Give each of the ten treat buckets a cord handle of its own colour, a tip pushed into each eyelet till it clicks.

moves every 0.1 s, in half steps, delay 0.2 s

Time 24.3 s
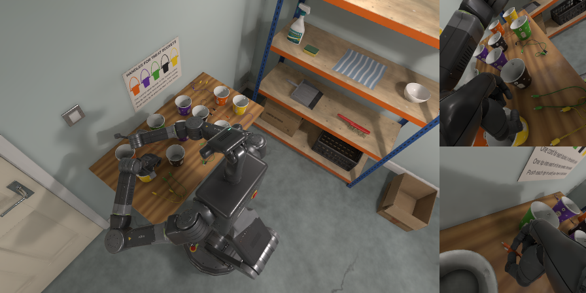C559 R406817445483598502512500599000t518536606i519554608m506545563r490542556l478542551e490762434 L439797390505600498454500411011t517472607i517434608m506457574r490460566l479461560e418778300

R504416504504486500500e508452526
R504422506504484500500e512454526
R506430508506480500500
R506438510506476500500
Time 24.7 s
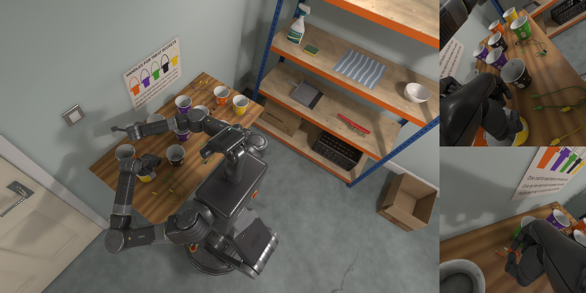C559 R406800446482598503505498600000t518536606i519554608m506545563r490542556l478542551e491753439 L439797390505600498454500411011t517472607i517434608m506457574r490460566l479461560e418778300

R506446510508472502500
R508454510508470502500
R508462512510466502500
R508468512510464500500
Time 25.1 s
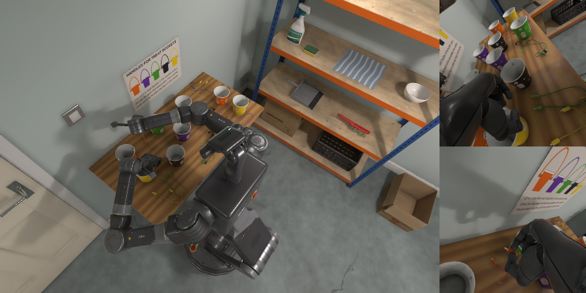C559 R407788447482598504489494599000t518536606i519554608m506545563r490542556l478542551e494746445 L439797390505600498454500411011t517472607i517434608m506457574r490460566l479461560e418778300

R506472512510462500500
R506472512510462502500
R508472514510462502500e539484537
R508472514510462502500
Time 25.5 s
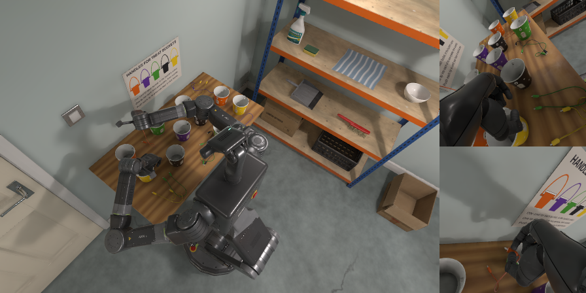C559 R408781450480598507466487593000t518536606i519554608m506545563r490542556l478542551e500744452 L439797391505600498454500411011t517472607i517434608m506457574r490460566l479461560e418778300

R508472512510464502500
R506472510510468502500
R506470510508472502500
R506470510506474502500
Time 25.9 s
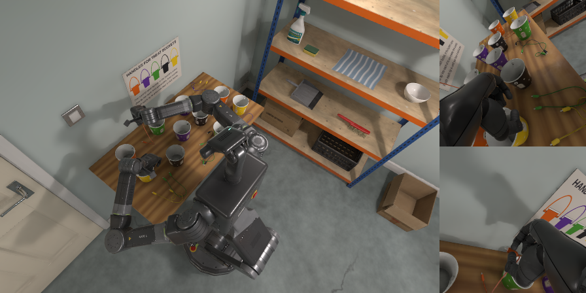C559 R409776452478597508443480580000t518536606i519554608m506545563r490542556l478542551e507741459 L439797391505600498454500411011t517472607i517434608m506457574r490460566l479461560e418778300

R506468508506478502500
R506470506506482500500
R504470504504486500500
R504472504502488500500
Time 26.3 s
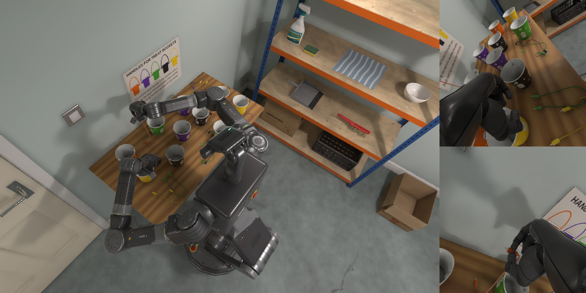C559 R409771454475596509430476567000t518536606i519554608m506545563r490542556l478542551e513739463 L439797391505600498454500411011t517472607i517434608m506457574r490460566l479461560e418778300

R502474502502492500500t501513493i503486490r500501499
R502476502
R502476500500498500500
R504478500e504482500
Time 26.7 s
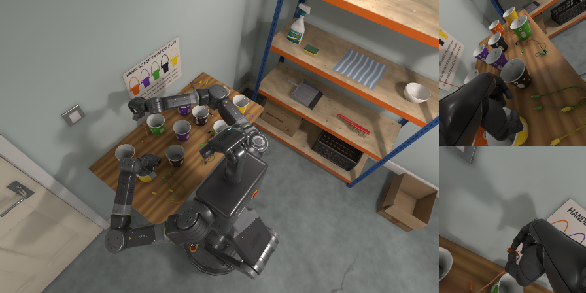C559 R410765455475596509424474560000t518536606i519554608m506545563r490543556l478542551e514737464 L439797391505600498454500411011t517472607i517434608m506457574r490460566l479461560e418778300

R504480500e504484500
R504482500
R502486500
R502488500
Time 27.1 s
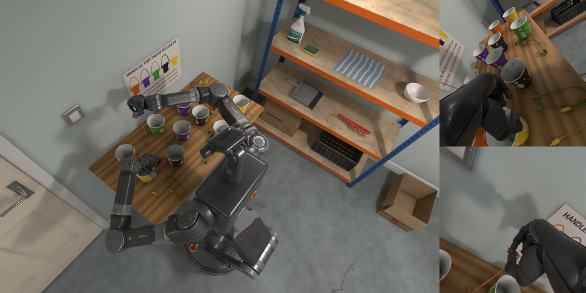C559 R410762455474596509424474560000t518536606i519554608m506545563r490543556l478542551e515734464 L439797391505600498454500411011t517472607i517434608m506457574r490460566l479461560e418778300

R502490500
R502488498
R502488498
R502490500
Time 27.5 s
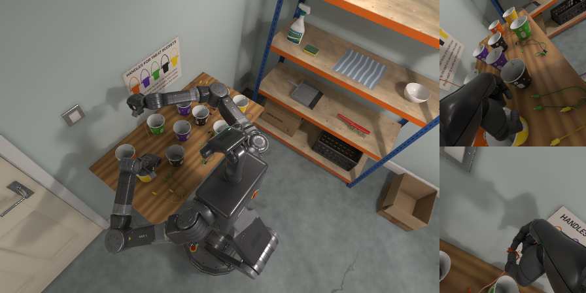C559 R410760455475596509424474560000t518536606i519554608m506545563r490543556l478542551e515733464 L439797391505600498454500411011t517472607i517434608m506457574r490460566l479461560e418778300

R502490500
R502488500
R504488498
R506490496
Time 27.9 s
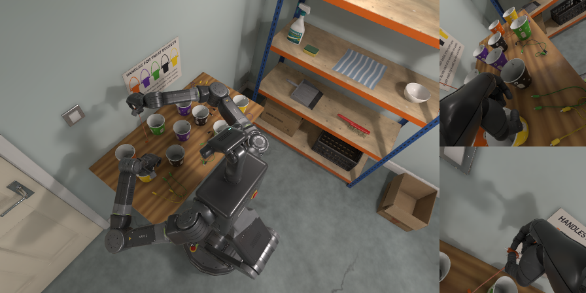C559 R410758455475596509424474560000t518536606i519554608m506545563r490543556l478542551e514732463 L439797391505600498454500411011t517472607i517434608m506457574r490460566l479461560e418778300

R512490494502498502500
R516490490502494502500
R524490486502492500500
R528492482502492500500
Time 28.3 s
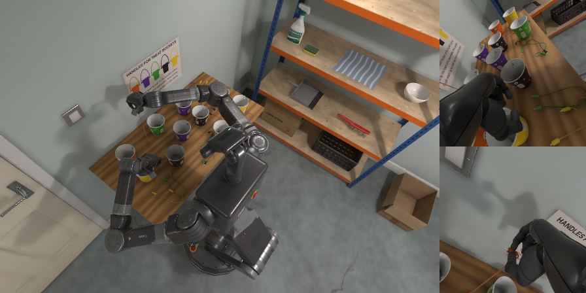C559 R411756454474596509424474559000t518536606i519554608m506545563r490543556l478542551e515732464 L439797391505600498454500411011t517472607i517434608m506457574r490460566l479461560e418778300

R534492475504490500500
R539492469504488500500i503485489
R545492465504486500500
R549494463504484500500e534494517
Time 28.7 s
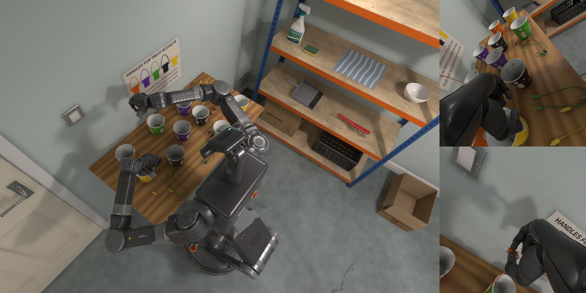C559 R416755450473596510420472553000t518536606i519554608m506545563r490543556l478542551e520732467 L439797391505600498454500411011t517472607i517434608m506457574r490460566l479461560e418778300

R551494463504482500500
R551494461504482500500
R549496463504484500500
R545498465504486500500
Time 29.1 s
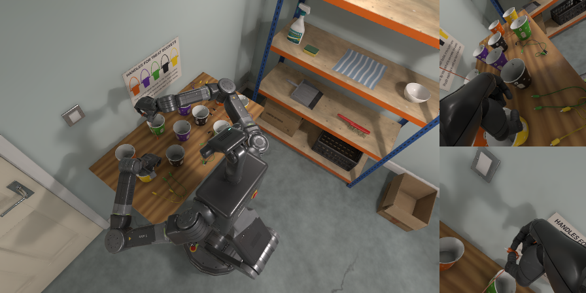C559 R425754443472595510415470543000t518536606i519554608m506545563r490543556l478542551e527731470 L439797391505600498454500411011t517472607i517434608m506457574r490460566l479461560e419778300

R541496469504486498500
R536496473502488498500
R530496477502490500500
R524498484502494500500
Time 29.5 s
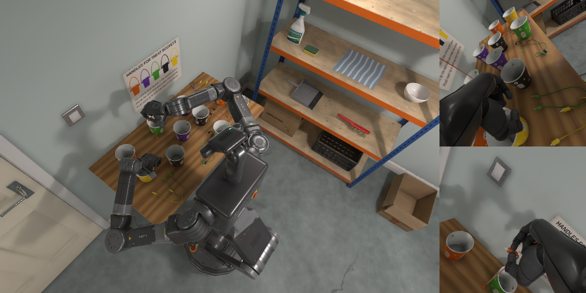C559 R433753437471595510411469535000t518536606i519554608m506545563r490543556l478542551e530731472 L439797391505600498454500411011t517472607i517434608m506457574r490460566l479461560e419778300

R518498488502494500500
R512498490e506494502
Re504492500
hold
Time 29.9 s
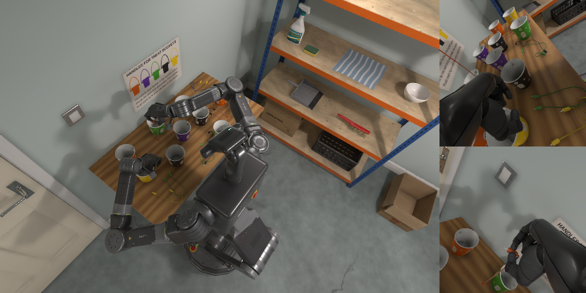C559 R437753434471595510410469529000t518536606i519554608m506545563r490543556l478542551e533732473 L439797391505600498454500411011t517472607i517434608m506457574r490460566l479461560e419778300

R502496500
hold
hold
hold
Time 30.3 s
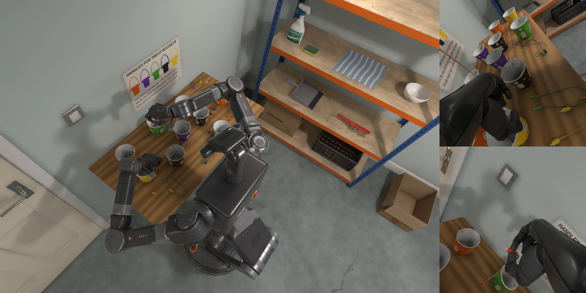C559 R438753433471595509409469529000t518536606i519554608m506545563r490543556l478542551e534730473 L439797391505600498454500411011t517472607i517434608m506457574r490460566l479461560e419778300

hold
hold
hold
hold
